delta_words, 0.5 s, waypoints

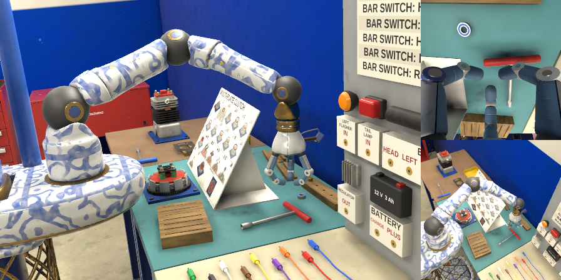R 171 483 1180, -1 100 -1, -23 -1 -97, 25, tips 0 -20 132, 18 10 133, -18 10 132. Base. Camera 1355, -2 28 96, 100 9 0

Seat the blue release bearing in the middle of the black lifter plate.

R right 41 down 35 away 61 tipaway 1 close 1t500500500i500500500m500500500 B500500500
